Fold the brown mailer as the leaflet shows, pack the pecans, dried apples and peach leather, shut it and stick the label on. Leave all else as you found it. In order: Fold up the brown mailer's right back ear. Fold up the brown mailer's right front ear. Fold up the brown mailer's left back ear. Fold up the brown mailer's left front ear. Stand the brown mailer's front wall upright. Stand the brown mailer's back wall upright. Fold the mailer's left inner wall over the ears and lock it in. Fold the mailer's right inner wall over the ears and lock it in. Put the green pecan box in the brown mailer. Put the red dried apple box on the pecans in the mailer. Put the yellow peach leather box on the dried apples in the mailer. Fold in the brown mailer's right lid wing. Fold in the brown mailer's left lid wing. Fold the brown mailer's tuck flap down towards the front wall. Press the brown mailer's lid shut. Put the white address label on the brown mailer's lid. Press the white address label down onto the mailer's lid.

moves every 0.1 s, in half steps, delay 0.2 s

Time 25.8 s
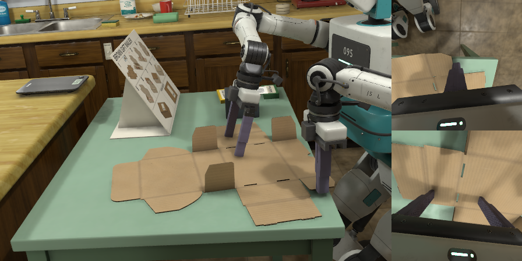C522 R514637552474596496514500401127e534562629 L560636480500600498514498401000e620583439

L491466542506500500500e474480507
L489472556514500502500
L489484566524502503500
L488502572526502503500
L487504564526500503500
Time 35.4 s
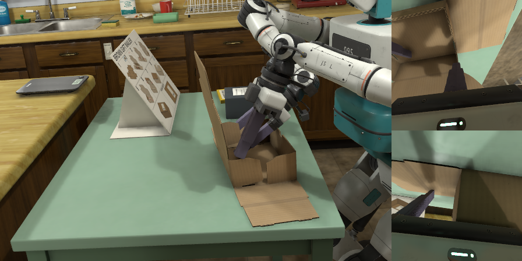C522 R513635551420560491511500401128e538556615 L516619495455589495510499401000e597575448

L498516502502500496500
hold
R498526502502504496460
R498526502502504496460 L498508500
R498526502502502494460 L498504500
hold
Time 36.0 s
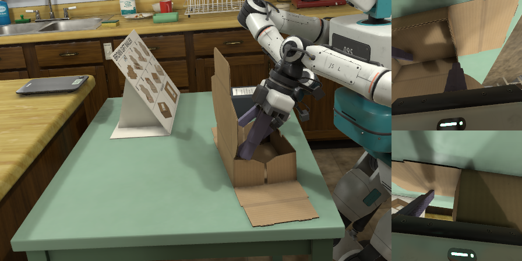C522 R513635551420560491511500401127e538556614 L518619495453588494510499401000e600576446

R496526504502504494460
R496526504502504496460 L498504500
R496526504502502496460
R498526506502502494460
R498526508504504496470
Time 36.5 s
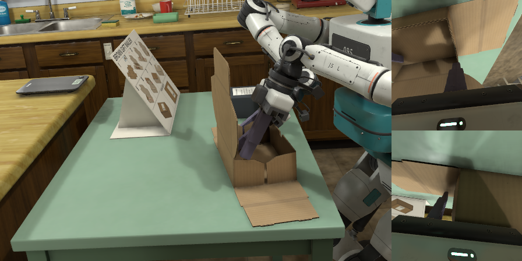C522 R513635551420560490511499401039e538556614 L518619495454589495510500401000e600576446

R498526504502502496500
hold
hold
L502502494500500496500
L516494480502496488500
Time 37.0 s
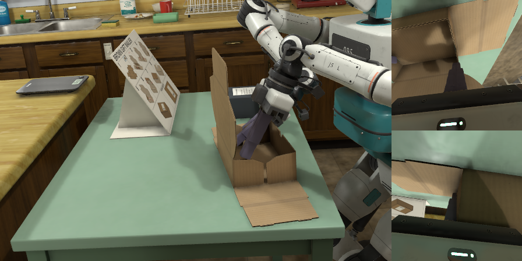C522 R513635551421560490512499401003e538556616 L518619495454589495510500400000e600576446

L531488463502494482500
L535498439502496478500
L534516419505498474500
L532528411505500474500
L530530409503500474500
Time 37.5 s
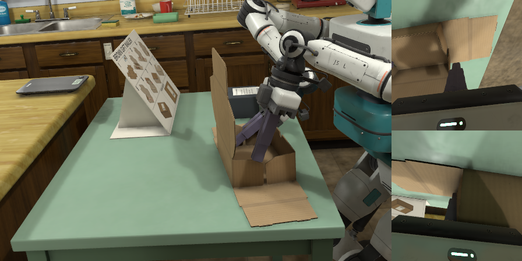C522 R513635551421560490512499401003e538556615 L525618485467594496513500401000e604575445

L528530409503500474500
L528532411502500476500
L528536413500500476500
L526542425500500478500
L515550450500500486500
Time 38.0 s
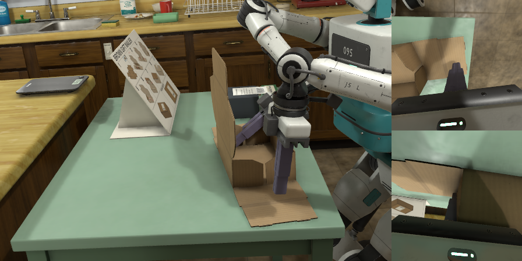C522 R513635551421560490511499401003e538556615 L534626460490600500513501401000e610578442

L505548474e504508498
L500530492e506498498
Le504498498
L496502500
L498504498500500498500
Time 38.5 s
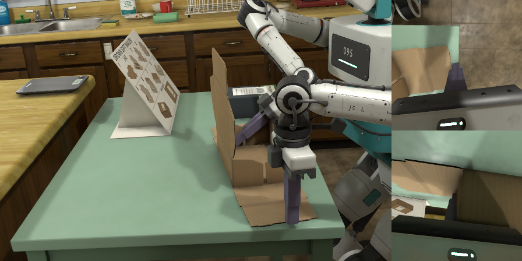C522 R513635551421560490511499401003e538556615 L538635451499600500513500401000e611580441

hold
hold
L496516502
L494528504
L496524512
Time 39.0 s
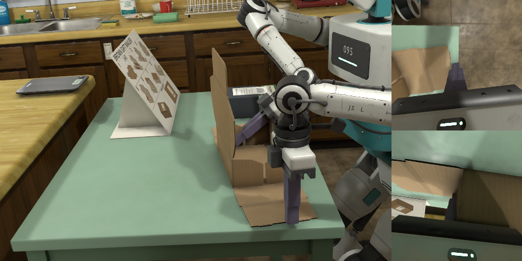C522 R513635551421560490511499401003e538556615 L538636451499600500513500401000e611580441

L496508518
L496496516502500500500
L496488512508500500500
L496478514520500502500
L496474516530502505500
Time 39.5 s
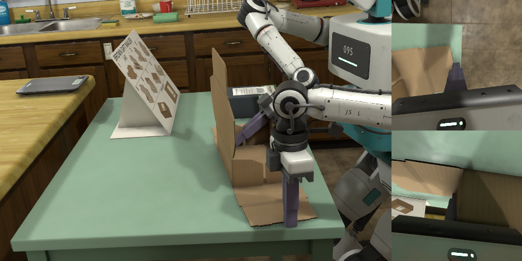C522 R513635551421560490511499401003e538556615 L537638453500600500513500401000e611581441

L496470518536502505500
L494466522538502505500
L493464526540500505500
L493462530540500505500
L493464532538502505500
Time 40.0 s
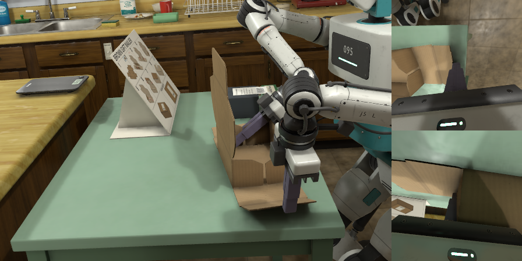C522 R513635551421560490511499401003e538556615 L537629455496596527512527405000e613581441

L493470534538502505500
L493484538538500505500
L491500540536500503540
L491504538526500503540
L491502536514498504540e512506496
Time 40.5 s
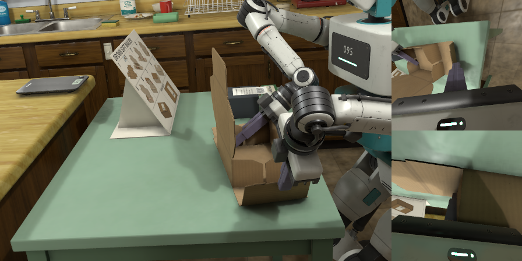C522 R513635551421560490511499401003e538556615 L536622464492581558510559420000e612583441

L491490536506490512540e542496489
L489484538500480520540
L485482544493476526535
L479484552489476526500
L473490555488478524500
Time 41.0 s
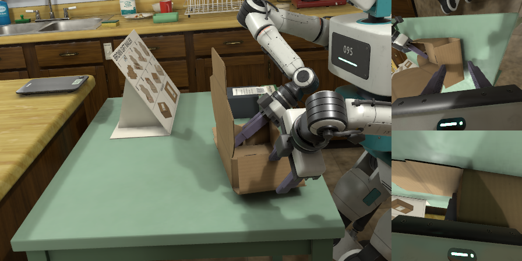C522 R513635551421560490511499401003e538556615 L534620474476574563510566425074e621584439

L469496553486480524500
L469504549487480526500
L469510543489480528500
L469512539493480528500
L467512537495480528500
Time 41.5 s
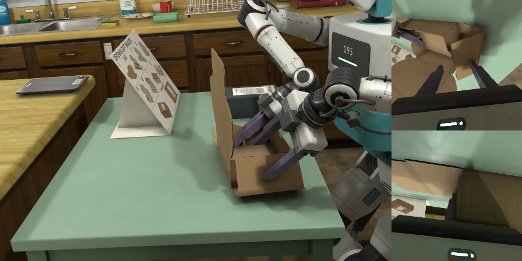C522 R513635551421560491511499401002e538556615 L527618488447572544511558419079e633584438

L469518539491482528500
L471520541487486526497
L475522529480490518500
L480526518474494509500
L482530506470496505491
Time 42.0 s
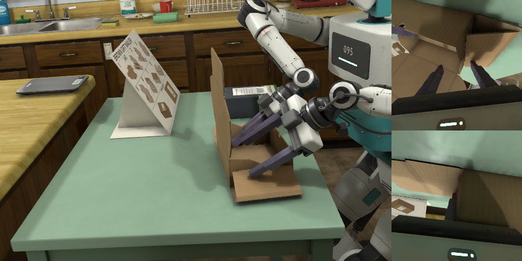C522 R513635551421560492510500400003e538556614 L520621498424560525511550414078e633585438

L484534496468498503483
L486532494468498501500e454508509
L488530494468498499491
L490532494470498499500
L492534494472498499489
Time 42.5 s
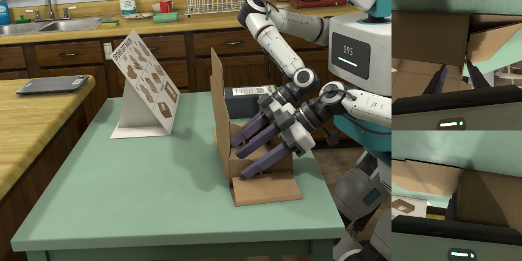C522 R513635552421560492509500400002e538556614 L516627499419559504512522403051e620589439

L494534492478500498500
L496536492484500498461
L496532486492500496500
L496528494
L496514490
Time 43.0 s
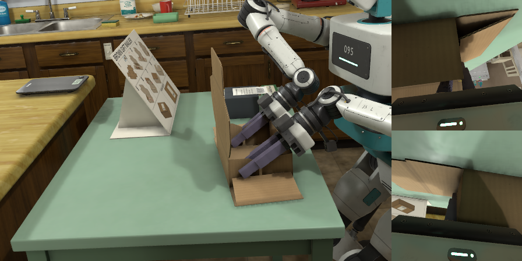C522 R513635552421560492509500400003e538556614 L515630495417555488514499401010e613592441

L496510488
L496508490
L496506492
L496504494
hold
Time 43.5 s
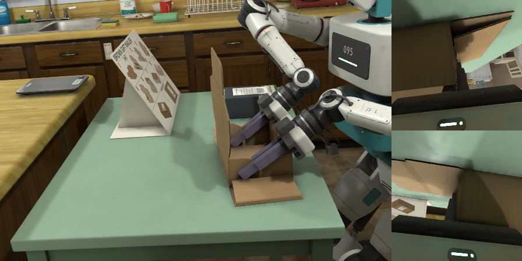C522 R513635552421560492509499400002e538556614 L515630494417555491511501401003e616591440

hold
L488506496500498496523
L482504496500500496500
L484502496500500496500
L492498496500498494500
L502486496500496482500
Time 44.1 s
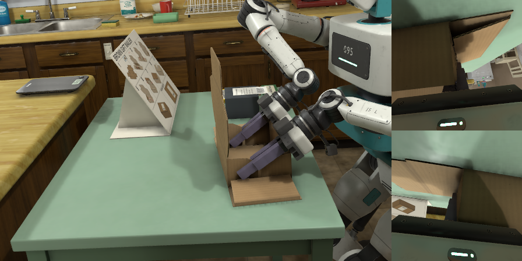C522 R513635552420560493508499400002e538556614 L514630494417555493509500400003e616591440

L514472496501496472500
L522466498503498466500
L524464500505500464500
Re496510502 L524464500503500466500e472460509
L524466498503500466530
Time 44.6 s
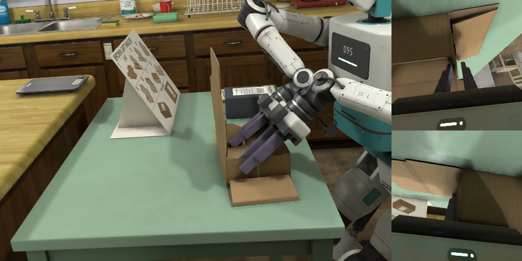C522 R513635551420560493508499400003e538556614 L517624494428569493510500401026e612586441

L526474481503500464500
L529482463505500466500
L527488453505500468500
L525492455503500472500
L513496472500500484500
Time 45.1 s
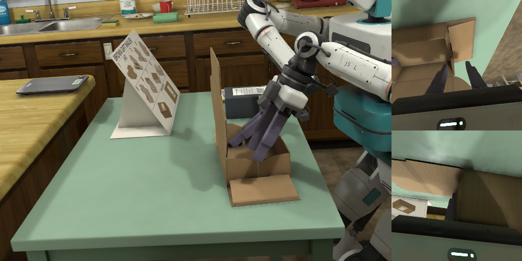C522 R513635551420560493508499400003e538556614 L524615490454588495510500400056e607577443

L502500490
hold
hold
hold
hold
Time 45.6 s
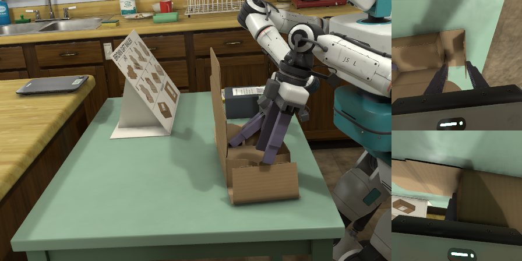C522 R513635551420560493508500400003e538556614 L528614484465594497509500400056e607576443

L496502482494502498490
L495506466486504498468
L495520468484504500500
L494534476486502500500
L494540484488500498500
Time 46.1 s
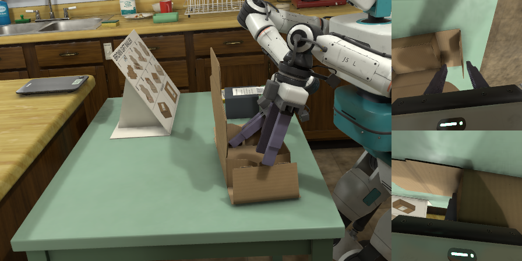C522 R513635551420560493508500400003e538556614 L528614480466594492508495400056e607576443

L494536492492500500500
L496524496496500500500
hold
L498502500
L498502500500500500476
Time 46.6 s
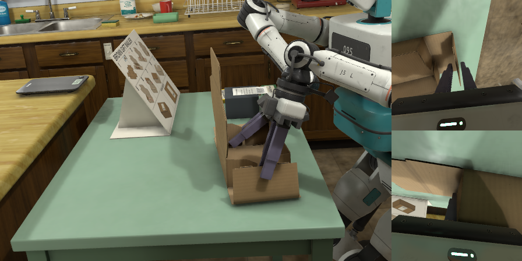C522 R513635551420560493508500400002e538556614 L527622477466593484507485401024e607578443

hold
L498502500
hold
hold
hold
L498500502
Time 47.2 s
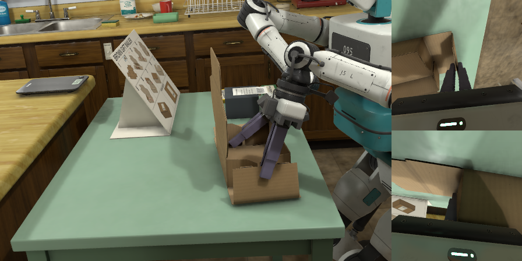C522 R513635551420560493508500400002e538556614 L527622476466593483507485401003e607578443

L498490504
L498480506498500498500e492484504
L498470514496500498500
L496464522494502498500
L495462530494502498500
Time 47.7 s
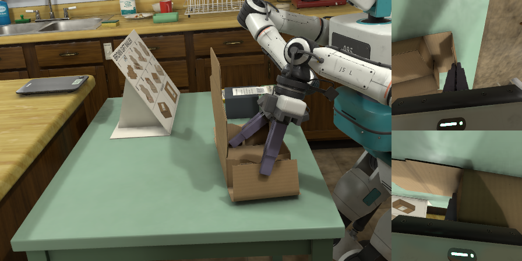C522 R513635551420560493508499400002e538556614 L527620477466592482507484402002e606577443

L495460538494502498500
L495466544494502498500
L495472550494502500500e463464529
L495480552494502500500e467456531
L495486552494502500500e471456531
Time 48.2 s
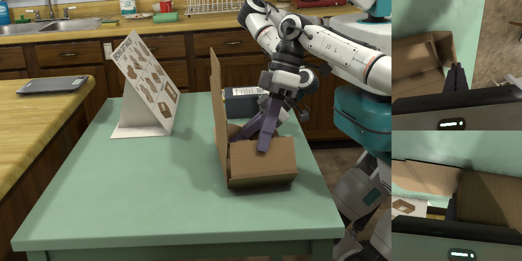C522 R513635551420560493508499400002e538556614 L527609485467591474507475403002e596570449

L495492548496502500500e477460530
L495498540498502500540e486466524
L496502524502502500540e496480512
L498502508504502500540
L498502502502502500540
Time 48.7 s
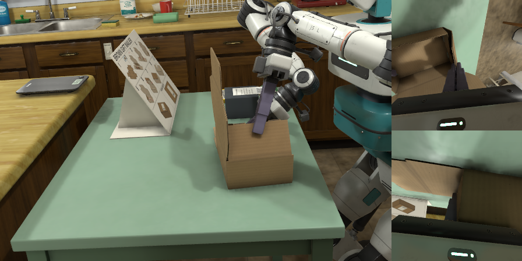C522 R513635551420560493508500400002e538556614 L526605497468589467507468406002e588559458

L496502500502502500540
L496502500502500500540
hold
hold
hold
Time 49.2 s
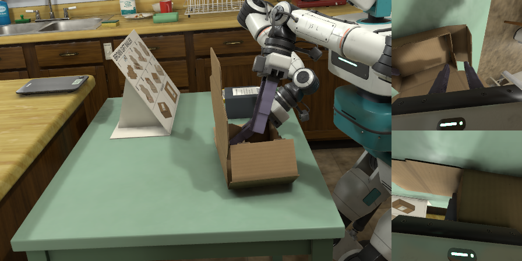C522 R513635551420560493508500400002e538556614 L526605498467589469507469405042e588558458

hold
hold
hold
L503492472516500500495
L507482446532498503500
L509484428538498503500
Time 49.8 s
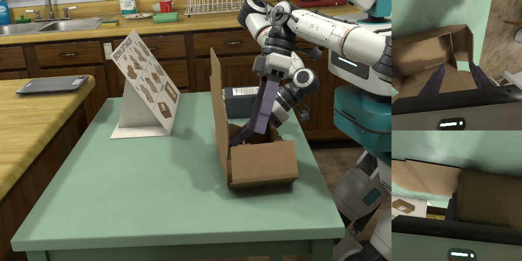C522 R513635551420560493508500400002e538556614 L526605498467589469507469405069e589558458

L506494424538500503500
L504504420538500503500
L504512420538500503500
L499526432538500503500
L497538450538500503500
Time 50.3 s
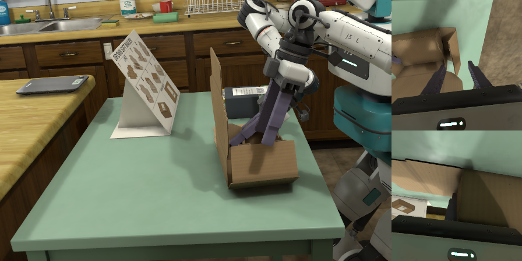C522 R513635551420560493509500400002e538556614 L528602480465594500508503400064e610568443

L495550470536500503500
L492556490536498503500
L492556510538498503500
L489550526536500503500
L489542542532500503500
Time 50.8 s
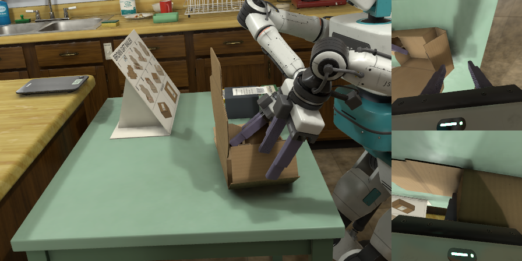C522 R513635551420560493509500400002e538556614 L528613469462587533507538408064e624578438

L487532554526500503500e506510498
L487518558512496506500e510504496
L485508558500490512500e516502498
L481496550494484518500e524500500
L479490540494482524508e528498499
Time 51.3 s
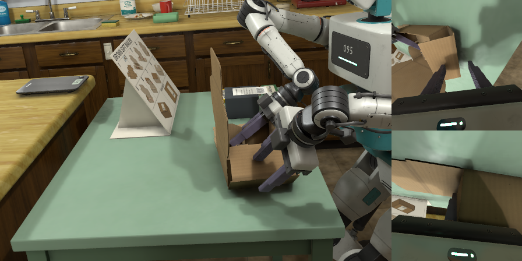C522 R513635551420560493509500400002e538556614 L525622480458574554506561421064e627582438

L477492534493480526500
L475496533493480526511
L473504539489482526500
L473512545486484524500
L477518538480490520500
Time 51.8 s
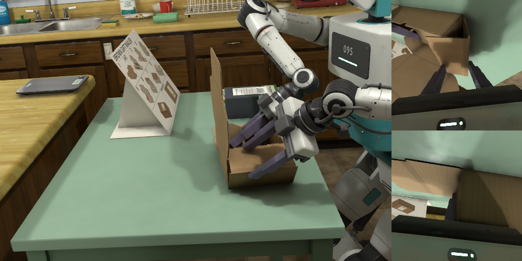C522 R513635551420560493509500400002e538556614 L520620492435565539507557418073e633582438

L482520522474494513491
L484528516470496507500
L484538510468498501480
L484546504466500499500
L484548496464500499471e448504511
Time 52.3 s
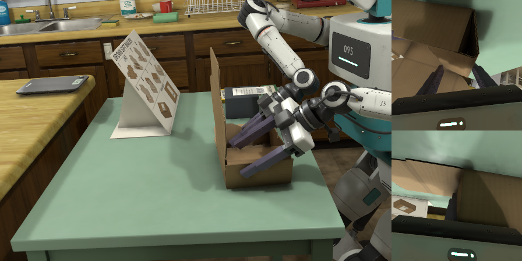C522 R513635552420560494507500400003e538556613 L515622498421558518508539408076e626584438

L484546490466498499500e452504511
L482550484470496497490e458514511
L482550482472494495490e458516511
L486542478476494498490
L491536474484494496490
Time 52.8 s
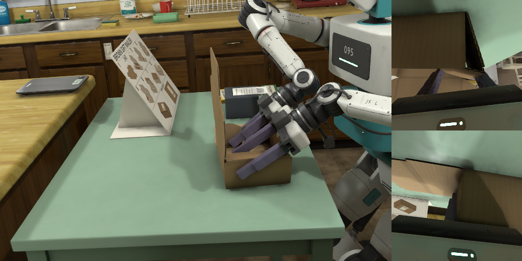C522 R513635552420560495507500400003e538556613 L513627500417556502506511401076e616586440

L493534468490492492490
L493532464
L493528460
L493526458
L493522458
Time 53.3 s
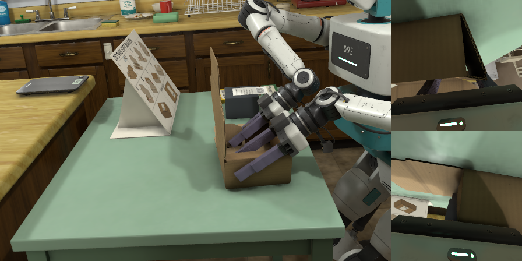C522 R513635552420560495507500400003e538556613 L513628499416554498505504400076e614587440

hold
hold
hold
L494512480498492496520
L494504494504494498526
L494504496504496498500
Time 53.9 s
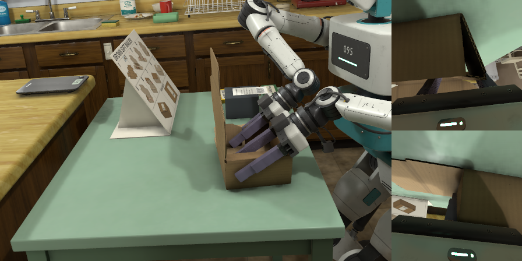C522 R513635551420560494507500400003e538556613 L513628499417555499504504400076e615586440

L494504496
L496502496
L498496494500498498500
L506464486508498486500
L516430476517500474500
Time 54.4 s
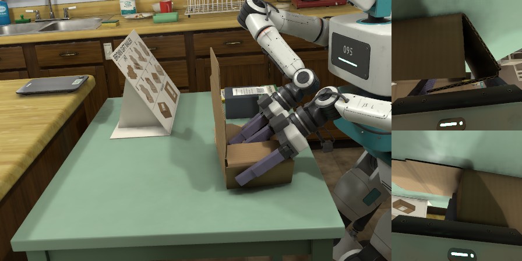C522 R513635551420560494507499400003e538556613 L512628498417555499506507400102e615586440

L525414467521504470500
L527416455523506470460
L527434437525508469460
L530456421525510469460
L528484415525510473460
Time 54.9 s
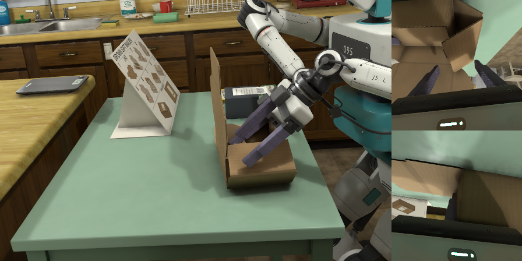C522 R513635551420560493508499400003e538556614 L518610491430571510507520402102e622578439

L524510418527510475478
L517540440528510477500e508502500
L511562468530510481500e500506500
L502566496530508487500e492520498
L496562514530506489500e488522502
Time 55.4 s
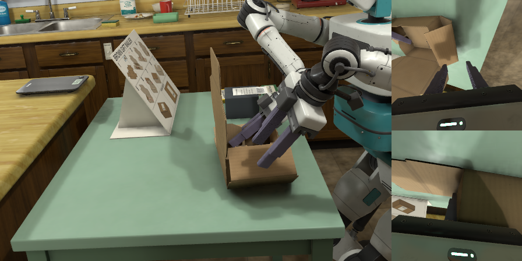C522 R513635551420560493508499400002e538556614 L525608470452580535505543410054e628578438

L496538512518504494500e492512500
L496514504e498500502
L498502502500500500500e500496500
hold
L498504504500500498494
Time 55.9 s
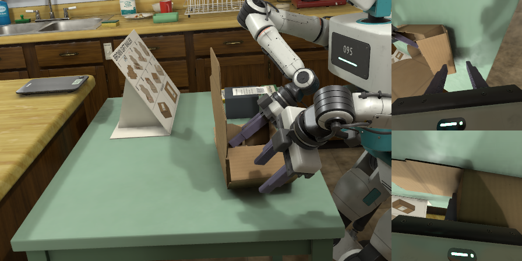C522 R513635551420560493508499400002e538556614 L525619471460574554505560420054e626581438

L495518528502500500500
L491530552
L489522556500496504500
L487506550498492508500
L483488542496486516500
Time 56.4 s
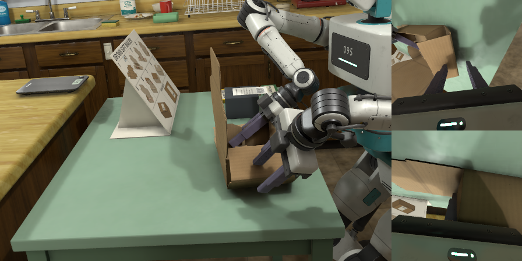C522 R513635551420560493508499400002e538556614 L524622477460574554505561421054e626582438

L479478538494482524500
L477476538493480528500
L475482537493480528500
L473494539491482526500
L473506537488484524500
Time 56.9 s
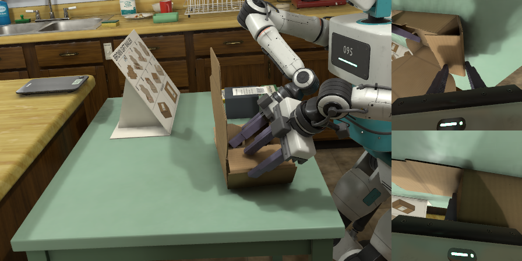C522 R513635551420560493508499400002e538556614 L520619489441568544506558419048e631582438

L477514528480490520500
L484520516472494513500
L484528514468496507500
L484534512468498503500
L484540508468500501497
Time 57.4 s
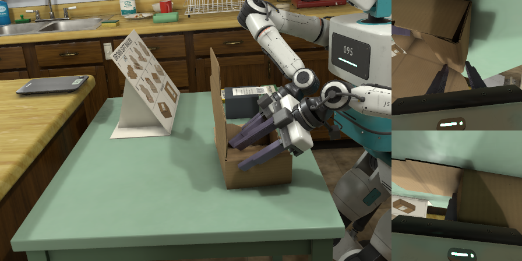C522 R513635551420560494507500400003e538556613 L515620496423559524506543410049e629583438

L486540506468500501490
L486538500470498501481e456506509
L488536496472500501500e464506509
L490536502478502502500e472510507
L492532496484502502469e484512506
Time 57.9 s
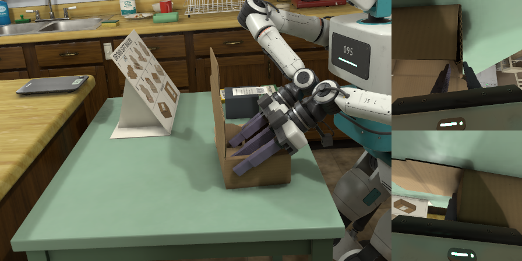C522 R513635552420560495507500400003e538556613 L512626496419559502507513401032e616584440

L494524490492502500500e500508500
L498518500e500502502
L498514496500500498500
L498512492
L496510492
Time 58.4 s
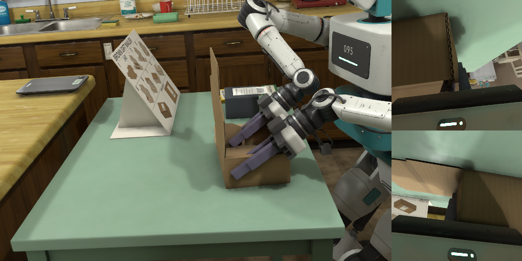C522 R513635552420560495507500400003e538556613 L511629495417556495506500400009e614585440

L496506494
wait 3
L496520496500500498507
L494532500
L494542500
L494550500500500498507
L496544500
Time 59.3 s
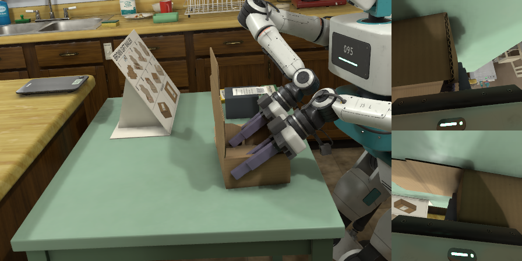C522 R513635552420560495507500400003e538556613 L511630495417556495506500400009e614585440

L496544500
L494546500
L494548500
hold
hold
